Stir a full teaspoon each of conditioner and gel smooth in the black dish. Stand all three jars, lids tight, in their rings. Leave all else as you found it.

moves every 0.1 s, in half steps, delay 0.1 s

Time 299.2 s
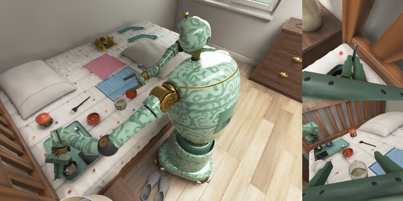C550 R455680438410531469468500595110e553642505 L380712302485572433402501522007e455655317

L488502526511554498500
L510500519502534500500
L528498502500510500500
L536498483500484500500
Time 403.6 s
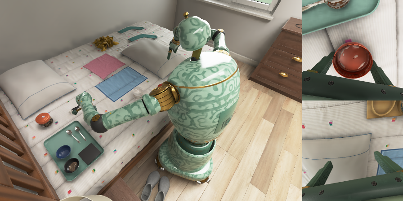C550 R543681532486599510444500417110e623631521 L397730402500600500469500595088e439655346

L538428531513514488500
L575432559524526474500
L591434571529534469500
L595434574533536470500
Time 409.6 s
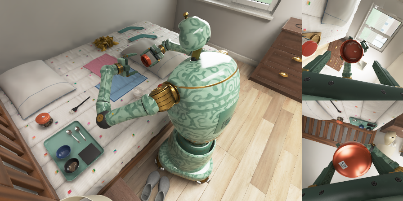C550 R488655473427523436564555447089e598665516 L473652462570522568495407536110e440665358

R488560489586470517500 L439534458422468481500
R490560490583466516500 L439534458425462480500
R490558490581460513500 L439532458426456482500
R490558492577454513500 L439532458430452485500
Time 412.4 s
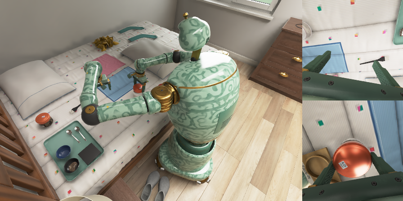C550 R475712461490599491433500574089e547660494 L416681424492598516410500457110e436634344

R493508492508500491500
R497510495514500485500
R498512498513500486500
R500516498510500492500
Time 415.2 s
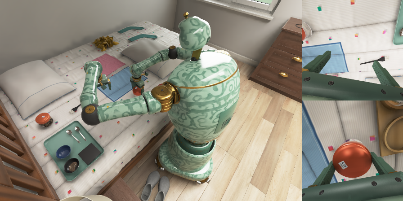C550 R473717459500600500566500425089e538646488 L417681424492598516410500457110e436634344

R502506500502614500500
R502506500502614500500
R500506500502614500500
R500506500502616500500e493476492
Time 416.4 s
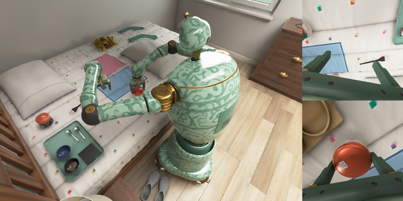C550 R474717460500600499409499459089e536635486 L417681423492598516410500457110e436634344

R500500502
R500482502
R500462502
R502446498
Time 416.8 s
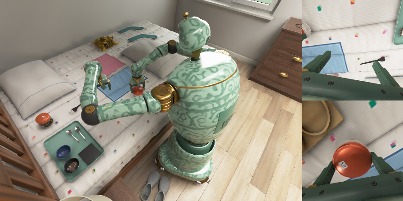C550 R473715460500600500409500459089e536634486 L416681424492598516410500457110e436634344

R502446498500494500500e503462503
R502456502500454500500e507480508
R503468507498412498500e511502515
R504476511498390498500e512514519
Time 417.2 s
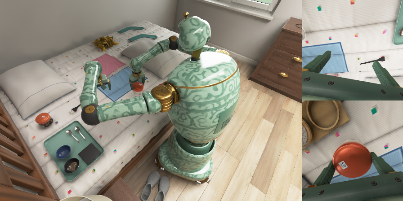C550 R474705460500600500421500439089e537628487 L416681423492598516410500457110e436634344

R504478511500388500500
R504476509500386500500
R504476509500386500500
R506478510500386500500
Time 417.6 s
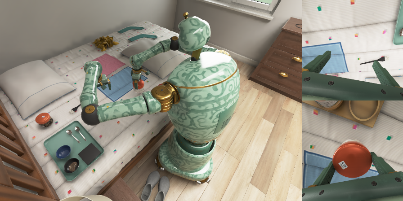C550 R474701463500600500492500400089e539631491 L417681424492598516410500457110e436634344

R504478509500386500500
R504478509500386498500
R504478509500386498500
R504478509500386500500
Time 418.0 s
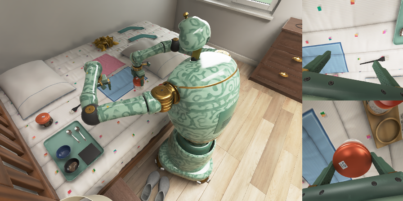C550 R475696465500600500569500428089e541635494 L416681424492598516410500457110e436634344

R504478509500388500500 L505500503503504497500
R504476509500388500500 L529504525512526482500
R504478509500386500500 L553508548521548468500
R504478509500386500500 L565510561531560462500
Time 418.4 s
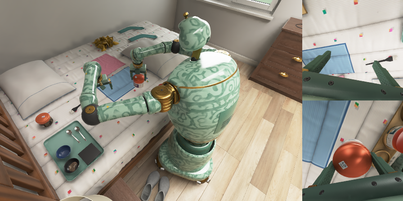C550 R476692467500600500600500504089e543639495 L421682427503598522405510469110e436635345

R504478509500388500500 L568510562537562463500
R504476509500388500500 L567506559543558464500
R504478509500386498500 L567504559548556465500
R504478509500386498500 L565504559554552467500
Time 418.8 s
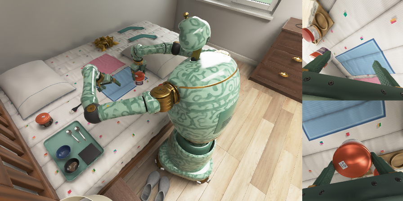C550 R477687469500600500564500577089e544643496 L434684440541583537409537518110e435641350

R504476509500386500500 L565502559558548468500
R504476509500388500500 L565500559562544470500
R504476509500386500500 L565500559566540471500e519582555
R504478509498386500500 L562500556568534472500e536604563
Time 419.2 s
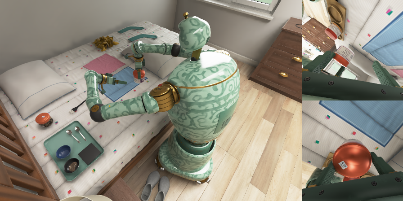C550 R477682472500600500474500597089e544647495 L450684455575547546436535569110e437657363

R504478509500388500500e500502498 L560500554569530472500e559626576
R504478509500388498500 L560498554572524471500e584632592
R504478509500394498500 L555500549568518472500e599616601
R503486505500432500500 L536500530543508483500e573568571
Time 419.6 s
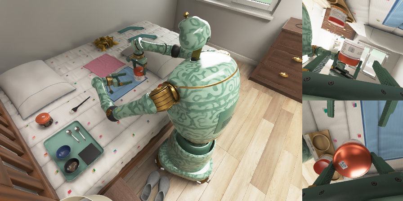C550 R478678474500600500417500555089e544648494 L460684464589510545454509589110e447677376

L516500512516502493500e531524527
R502494498500496500500
R500498498
hold
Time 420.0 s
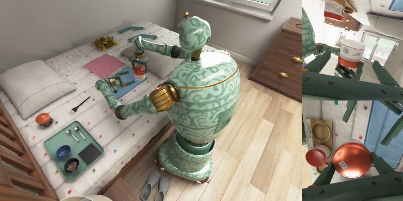C550 R478677474500600500407500537089e543649494 L463684467590499543457499590110e456686385

L502498498
L523500509
L551504521
L565504528
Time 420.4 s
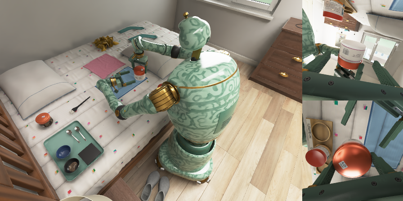C550 R478678474500600500407500537089e543649494 L466685469590500543457500590110e457686385

L564500528
L552498524
L539500517
L525500509
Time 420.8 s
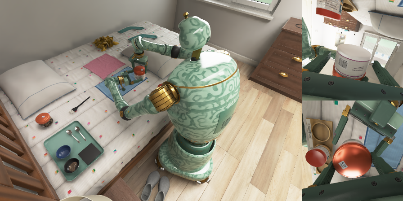C550 R478678474500600500407500537089e543649494 L479685475590500543457500590110e464692387

hold
hold
L500498500500500500460
L500498500500500500460
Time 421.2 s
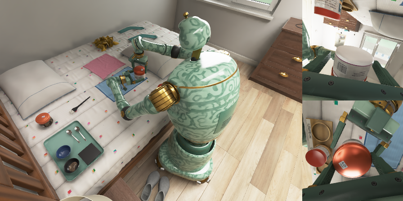C550 R478678474500600500407500537089e543649494 L480685475590500544456500590089e465692387

L502498498500500500471
hold
hold
hold
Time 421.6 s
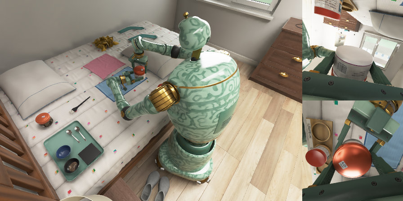C550 R478678474500600500407500537089e543649494 L480685475590500544456500590083e465692387

hold
hold
hold
hold
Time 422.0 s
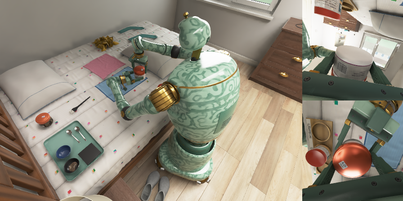C550 R478678474500600500407500537089e543649494 L480685475590500544456500590083e465692387

R502496498500548500500 L500498498
R502496498500594500500
R502496498500612502500
R502496500502612502500
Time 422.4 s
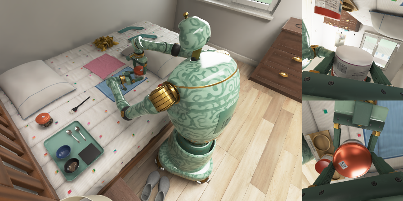C550 R478678474500600500432500573089e544645495 L480685475590500543457501590083e464692387

R502496500502614500500
R502496500500614500500 L502498498
R500496500500614500500
R500496500502614500500e503468505
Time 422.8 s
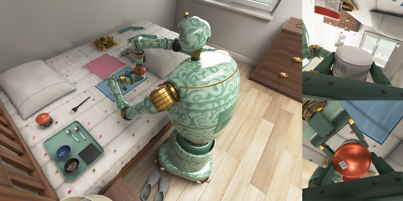C550 R479678474500600500508500600089e545638498 L480685475590500544456501590083e464692387

R500496500502614502500
R500496502502614502500
R500496502500614500500
R500496502500614500500
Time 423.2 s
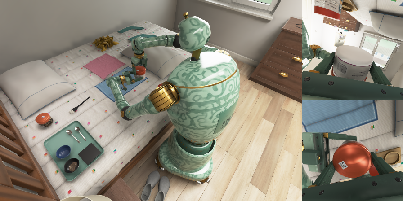C550 R478678473500600500580500560089e546631499 L480685475590500544456501590083e464692387

R499496504502612500500
R499494504502614500500
R501494504502614500500
R501496504502608500500
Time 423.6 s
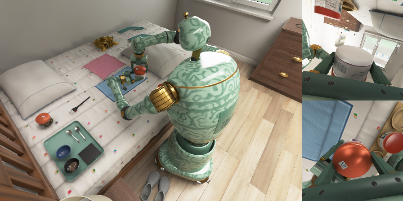C550 R478678473500600499597500474089e546621499 L480685475591500542458501591083e464691388

R501496506502574500500
hold
hold
hold
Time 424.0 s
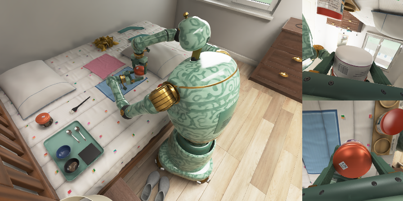C550 R478678473500600499586500448088e546619498 L480685475592500540460500592084e464691389

L498500500500492502526
R499496504
hold
R500496498500502500500
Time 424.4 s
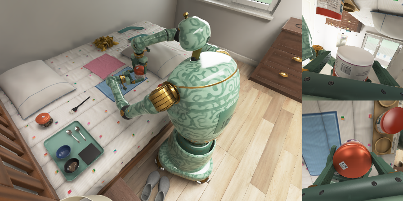C550 R478678474500600500583500444088e546619498 L480685475591500541459500591110e464691388

L481498492
L450498477
L424498463
L419498460
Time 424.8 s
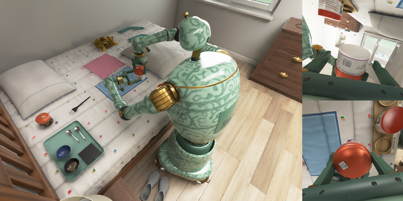C550 R478678474500600500583500444088e546618498 L471685471590500543457500590110e460689385

L437498468
L471498483
L495498495500500500500
hold
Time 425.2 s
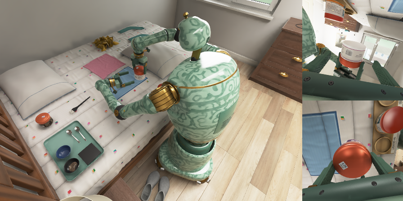C550 R478678474500600500583500444088e546618498 L462685466590500543457500590110e456685384

hold
R527516461500482500500 L488498487471492512500e485492474
R551536423500466500500 L475498472440486524500e464474447
R561542405500458500500 L467496462429478528500
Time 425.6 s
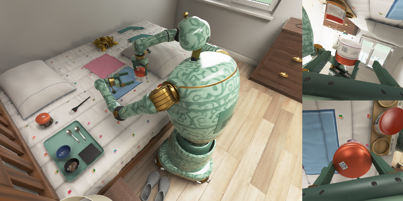C550 R481681469500600500587500451088e547619499 L461685465588512546453510588110e455685382

R561544405500458498500 L465498464430474530500
R561544405500458498500 L463498463432468530500
R562544403498458500500 L463496461434462529500
R561544405498458500500 L463496461438458530500
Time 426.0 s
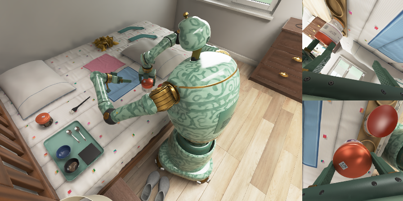C550 R496692446500600500599500484088e545625498 L452685456568558545428540557110e443671367

R558548412498460500500 L461494461442454530500
R542560437500472500500 L459492461446450531500
R524566464500484500500 L458490458450446532500
R511544486 L458490458456442535500
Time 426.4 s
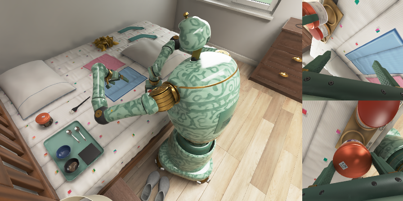C550 R504703433500600500600500504088e541631494 L445684449540584537409537516110e438661361

R505514497 L458488458459440538500
R502498498500500500500 L460486459465440539500
L461484461472442537500
L475490474485464523500
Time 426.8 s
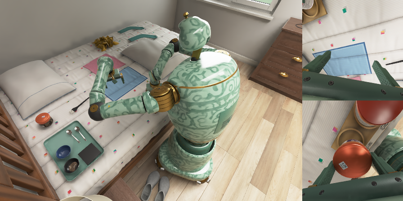C550 R505707432500600500600500506088e541636493 L436682440501598521406508467110e435649359

L492494490494486509500
hold
hold
R499502516486500499500
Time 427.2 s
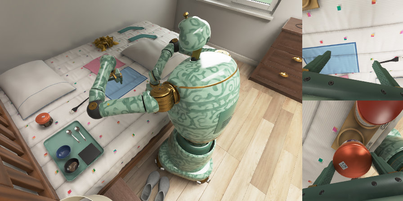C550 R505707432500600500600500506088e541636493 L434681438492598516410500456110e434645359

R497508532474500498500
R499516535476500499500
R501518525484500499500
R501518516
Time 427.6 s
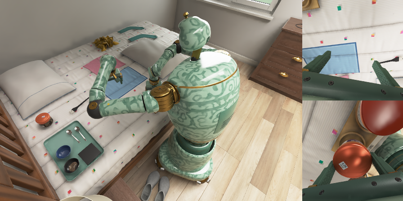C550 R504709438501599485600500506088e548643501 L434681438493599516410500456110e434645360

R499518512
R500512510
R500504508506500501500
R502504500516500501500
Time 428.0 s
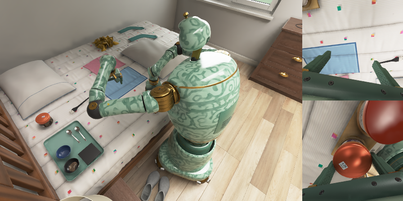C550 R504713441501599484600500506088e551647503 L434681438493598516410500456110e434645359

R503508488526500502500
R501512488524500503500
R500512492514500501500
R500510498
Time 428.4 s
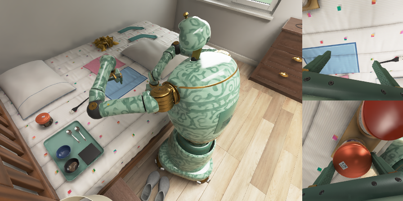C550 R504715439500600500600500506088e544642496 L434681438493598516410500456110e434645360

L500500500
hold
hold
R500508500498500500516
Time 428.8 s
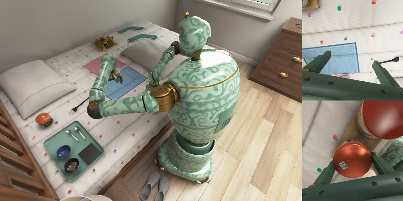C550 R504715439500600501600500506088e544642496 L434681438493598516410500456110e434645360

hold
hold
hold
R502494498
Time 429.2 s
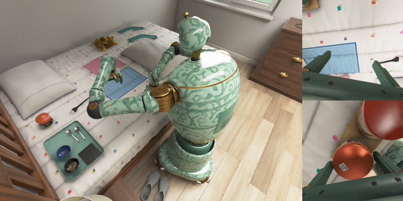C550 R504716439500600500600500506104e544643496 L434681438493598516410500456110e434645359

R502472500
R500444500
R500430498
R500432498
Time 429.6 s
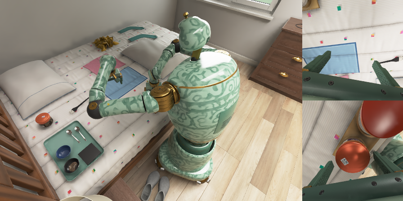C550 R504707439500600500600500506104e544636497 L434681438493598516410500456110e434645359

R500456500
hold
hold
hold
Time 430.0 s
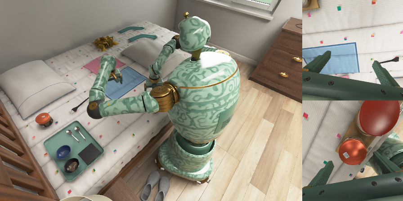C550 R504701439500600500600500506104e544632498 L434681438493598516410500456110e434645359

R530480541500508500500 L454494476505482507500e504504472
R558462582500518500500 L404490451509466514500
R570456601500522500500 L386486441509458516500
R572456602500522500500 L384486440509458516500
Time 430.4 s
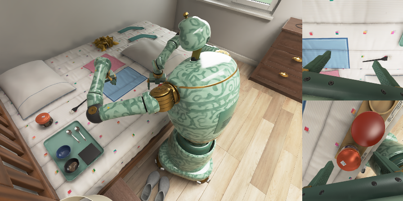C550 R512696450499600500600500498104e552628505 L421680432484597518418497443110e435646354

R572456602500522498500 L382486440511458517500
R571456599500522498500 L384486438511458517500
R570456601500522498500 L384484438511456517500
R572456603500522498500 L384484438508456518500
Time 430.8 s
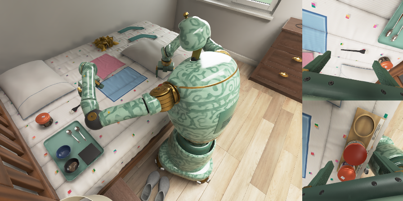C550 R526687471499600499598501482104e577621518 L396677419468593517440494420110e437643344

R572456603502520498500 L384484438508458518500
R572456602502520498500 L385484436510458519500
R570456601500522498500 L383484436510456519500
R570456601500522498500 L385484436510456519500
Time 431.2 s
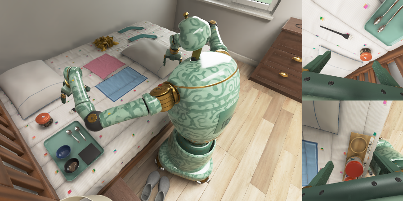C550 R541678493499600500595501467104e605617522 L371674406453588511469495405110e437642342

R572456603501522496500 L386484439508458518500
R572456603501522496500 L394484440509460516500
R570456601500522498500 L434490463506474511500
R572456602502522498500 L476496487
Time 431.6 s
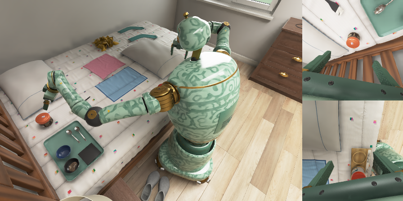C550 R555669514500600499588500453104e626618518 L349671393443582501498500400110e436643348

R574456602502522498500
R572456602500522498500
R570456603500522498500
R567460596502520498500
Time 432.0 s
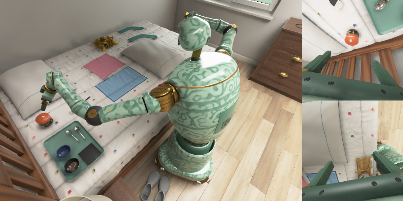C550 R570659536499600499580500440104e637619514 L347671393441581500500500400110e435643349

R544474561502512498500
R518490522
hold
hold
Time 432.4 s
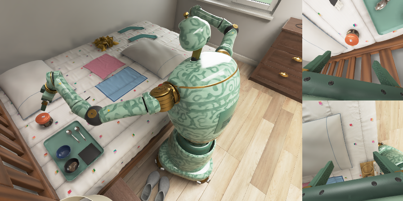C550 R577655546500600500575500434104e639619513 L347671393441581500500500400110e435643349

hold
L501498496 B500500499
L500498492 B500501498
L501498488500498500500 B499502496
